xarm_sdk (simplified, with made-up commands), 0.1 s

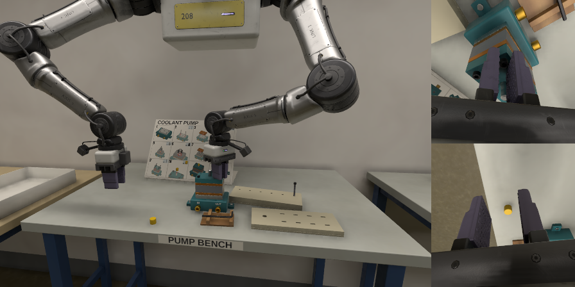R 219 -271 990, 0 0 -100, -100 -8 0, 34. L 109 33 986, 0 0 -100, 73 -68 0, 12. Base. Camera 817 111 1240, -97 -13 -21, -13 99 -1
right.set_servo_cartesian([219.2, -271.4, 990.1, 179.9, 0.0, -85.3])
right.set_gripper_position(306)
left.set_servo_cartesian([109.2, 33.3, 986.2, -179.7, 0.0, 46.8])
left.set_gripper_position(113)
base.move(0.0, 0.0, 0.0)

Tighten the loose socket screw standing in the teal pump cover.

right.set_servo_cartesian([219.4, -271.5, 990.1, 180.0, 0.0, -85.3])
left.set_servo_cartesian([109.4, 32.6, 986.6, -180.0, 0.1, 56.7])
left.set_gripper_position(102)
base.move(0.0, 0.1, 0.0)
